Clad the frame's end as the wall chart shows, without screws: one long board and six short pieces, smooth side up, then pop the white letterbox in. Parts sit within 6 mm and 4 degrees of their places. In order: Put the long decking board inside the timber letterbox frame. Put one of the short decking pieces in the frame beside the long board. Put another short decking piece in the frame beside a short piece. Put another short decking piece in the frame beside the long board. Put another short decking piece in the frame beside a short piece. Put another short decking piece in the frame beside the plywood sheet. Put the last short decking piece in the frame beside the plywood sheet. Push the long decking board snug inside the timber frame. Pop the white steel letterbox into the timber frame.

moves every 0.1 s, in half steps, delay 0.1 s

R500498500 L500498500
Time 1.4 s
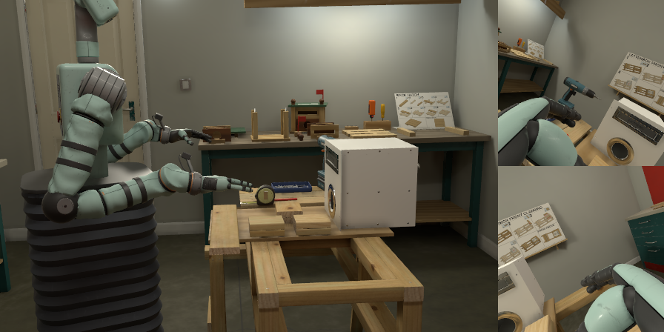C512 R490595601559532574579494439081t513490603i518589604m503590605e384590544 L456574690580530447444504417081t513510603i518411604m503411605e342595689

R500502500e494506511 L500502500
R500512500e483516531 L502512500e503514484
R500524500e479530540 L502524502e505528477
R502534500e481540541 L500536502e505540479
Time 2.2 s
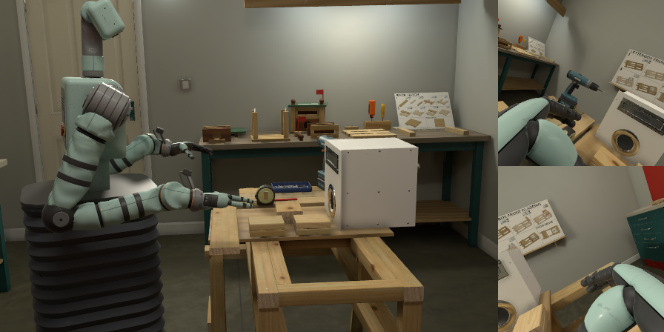C512 R490608601559532574579494439081t513490603i518589604m503590605e378600556 L456588690580530447444504417081t513510603i518411604m503411605e342606683

R500538500e494536517 L502544500500500502500e500540498
R500538500e495536515 L504550501497500503500e500540500
R500538500e495536513 L504552501497500503500e502538500
R502538500e497536514 L503554503499500504500e500538500
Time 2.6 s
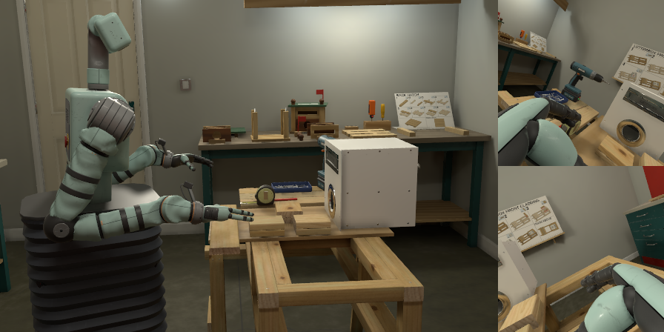C512 R490618601559533574579495439081t513490603i518589604m503590605e377609560 L457599690579531447444502417081t513510603i518411604m503411605e342614682

R502536500e497536514 L503554503499500506500e502538500
R500534500e495534513 L502550500e502538500
R500536500e495534513 L502554500499500504500e500538500
R500538500e495534513 L504558501497500505500e502538500
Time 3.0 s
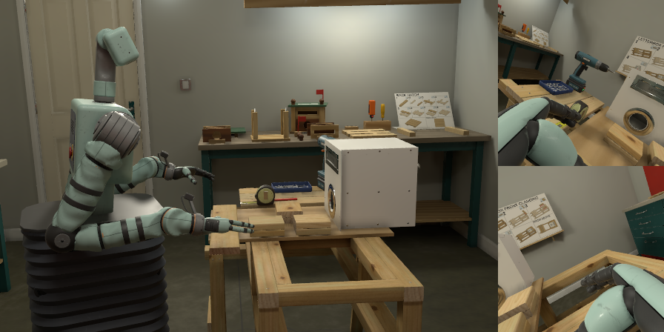C512 R490626601559533574579495439081t513490603i518589604m503590605e376616563 L458612690578533447444499417081t513510603i518411604m503411605e343623682

R500536500e495532513 L504556501497500505500e502538500
R500530500e495532515 L502550500499500506500e504538501
R498520500500500498500e495532513 L502536500499500504500e506540501
Re495520513 L500518500e504526499
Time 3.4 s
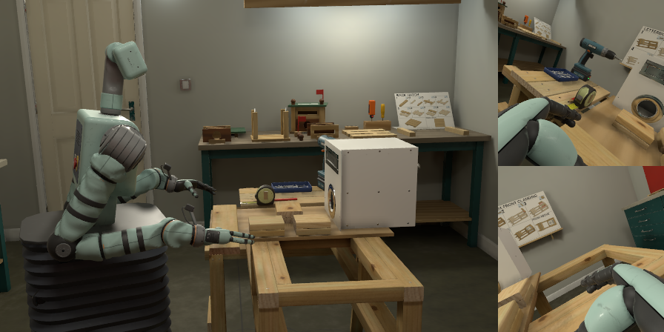C512 R490634601559533574579495439081t513490603i518589604m503590605e375624566 L458624690576536446444495417081t513510603i518411604m503411605e343631682

R500498500
hold
hold
hold
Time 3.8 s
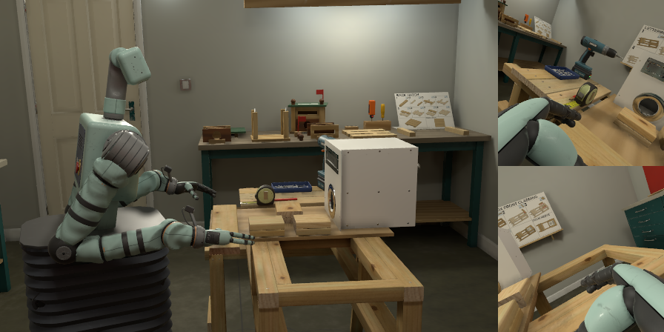C512 R490634601559533574579494439081t513490603i518589604m503590605e374626568 L458625691576536446444495417081t513510603i518411604m503411605e344635682

hold
Lt500501500i500498500
Lt500507497i500492496m500495498
Lt500513493i500486493m500489494
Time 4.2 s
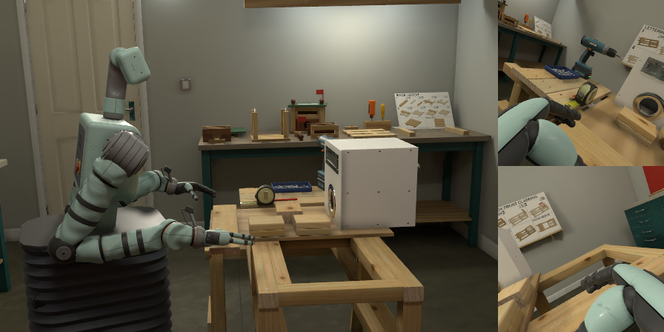C512 R490635601559533574579494439081t513490603i518589604m503590605e374626568 L458625691576536446444495417081t513511603i518410604m503410605e343635682

Lt499517489i500482488m500483489
Lt499514489i500485489m500487490
L500498500t499509492i500490492m500491493
Li500493494m500494495
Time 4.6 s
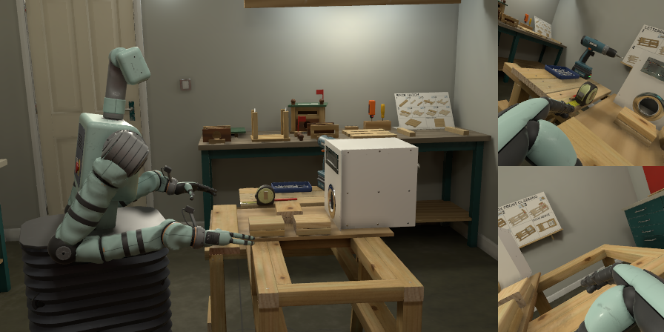C512 R490635601559533574579494439081t513490603i518589604m503590605e374626568 L458625691576536446444495417081t512528592i518394595m503394595e343635682

Lt501502498i500495495
Li500496496
Li500497495
L499502506504500501500i500497495
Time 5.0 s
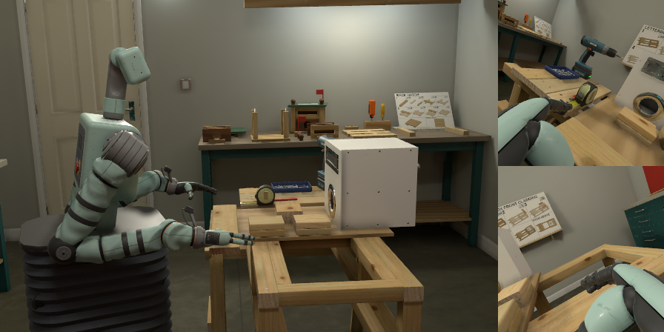C512 R490635601559533574579494439081t513490603i518589604m503590605e374626568 L458625691576536446444495417081t513531589i517391593m503390591e344635682

L496508518515498499500i500497496
L490514535529498498500i500500499e481492529
L487518552543498499500e473486547
L483520568558500498500e468480561
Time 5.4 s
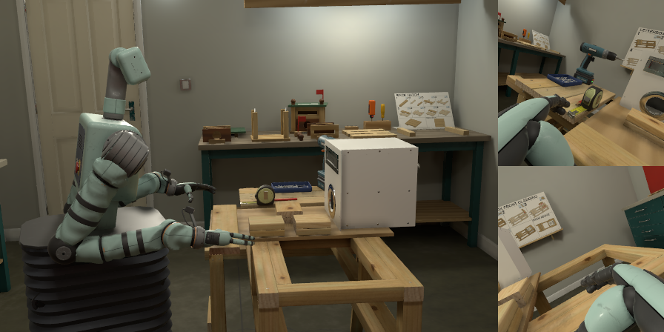C512 R490635601559533574579494439081t513490603i518589604m503590605e374626568 L457628696577544453445508417081t513531589i518389589m503389591e341634685

L479518579575504496500e462470570
L475512587589510495500e460462581
L473502588603518496500e462450592
L474494582616528495500e464436599
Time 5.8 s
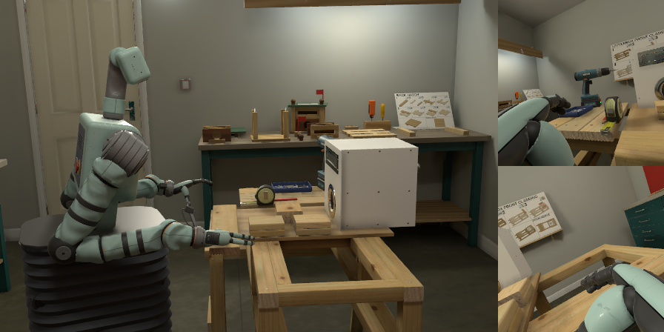C512 R490635601559533574579494439081t513490603i518589604m503590605e374626568 L452633716577562482441555441081t513531589i517390590m503389591e333627701

L472490572624542496500
L469488559629556499500
L465492550632570504500
L458502542628584512500e506380604
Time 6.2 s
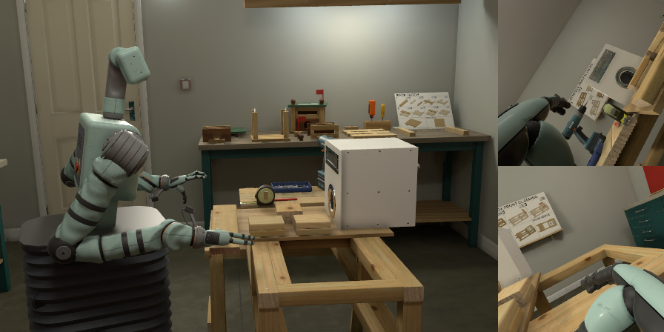C512 R490635601559533574579494439081t513490603i518589604m503590605e374626568 L445631732578561516438571533081t513531589i517390590m503389591e327610724

L446516541622596522500e520372594
L430526548611604534500e539364586
L413526563596606549500e552364573
L401518581580600565500e567364560
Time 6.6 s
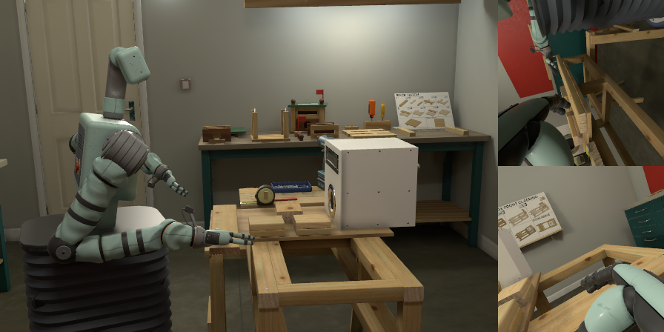C512 R490635601559533574579494439081t513490603i518589604m503590605e374626568 L431635743577562510489497599081t513531589i517390590m503389591e330582745

L397498598569588577500e578374546
L402470610562574583500e585384531
L420440612555560584500e592396520
L443416604550548580500e596408511
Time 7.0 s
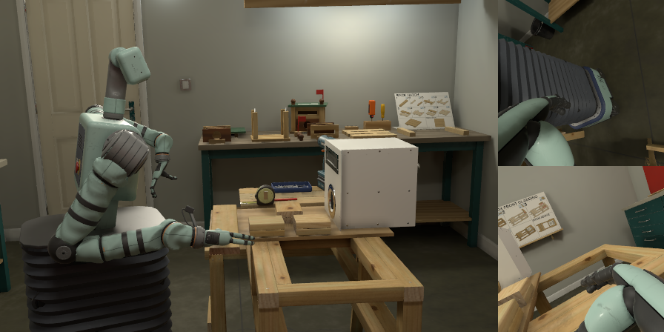C512 R490635601559533574579494439081t513490603i518589604m503590605e374626568 L408634765538592511561466572081t513531589i517390590m503389591e345556755

L466400589547536574500e596416502
L487396569543524565500e592430493
L503402550539516554500e582446489
L513414534536510543500e572458487
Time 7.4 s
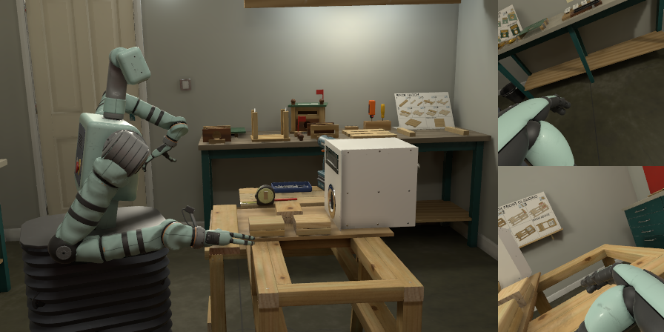C512 R491635601559533574579494439081t513490603i518589604m503590605e374626568 L401613785495592538589487544081t513531589i517390590m503389591e364539755

L516428520530506533500e560468487
L514446511522502523500e548478488
L511464505513502515500e530488492
L504482499508500508500e517494496
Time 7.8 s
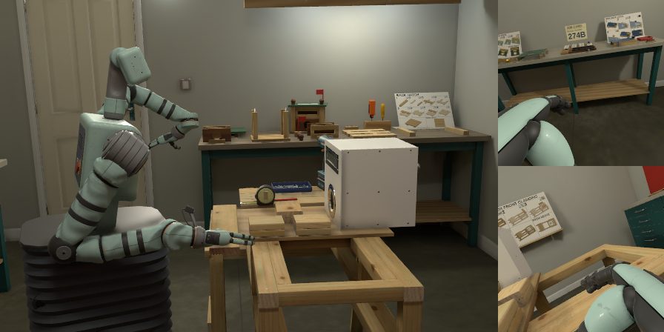C512 R491635601559533574579494439081t513490603i518589604m503590605e374626568 L405599790478581555592499538081t513531589i517390590m503389591e376531753

L498492498
hold
hold
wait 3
L497494495
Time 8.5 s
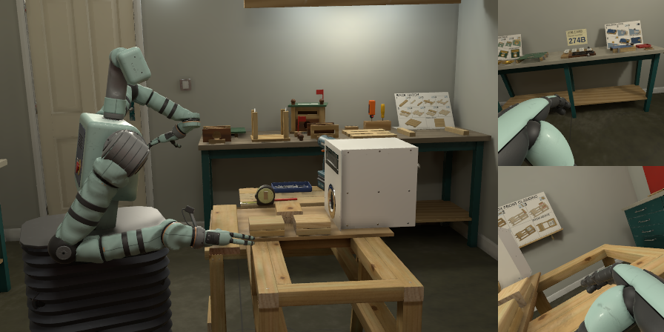C512 R490635601559533574579494439081t513490603i518589604m503590605e374626568 L405598790476579557592500538081t513531589i517390590m503389591e379530752

hold
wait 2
Rt500499500i500502500
Rt500493497i500508496m500505498
Rt499487493i500515491m500512493
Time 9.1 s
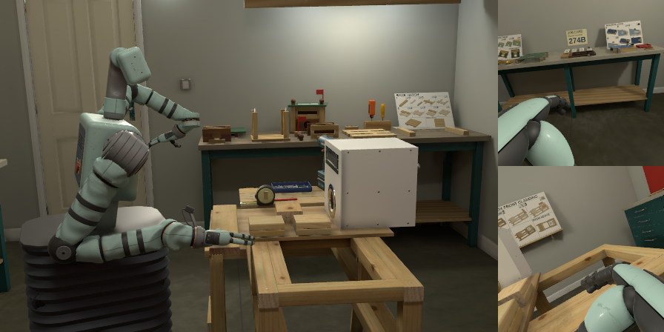C512 R490635601559533574579494439081t513489603i518590604m503590605e374626568 L405598790476579557592500539081t513531589i517390590m503389591e378530752

Rt500483489i500518488m500516490
Rt499486489i500515489m500515489
Rt499491492i500511490m500511491
Ri500508492
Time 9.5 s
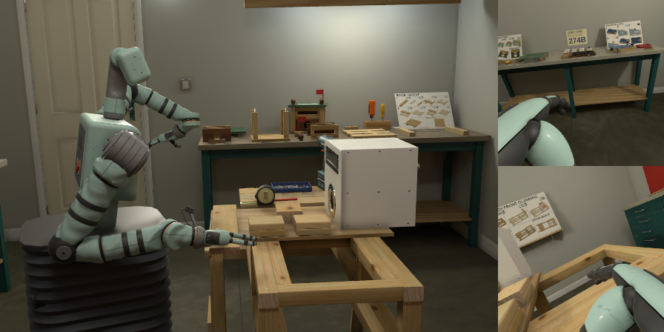C512 R490635601559533574579494439081t512472592i518606596m503607594e374626568 L405598790476579557592500539081t513531589i517390590m503389591e378530752

Rt501498498i500505494
Ri500501498
R508490492
R522480484e527516477
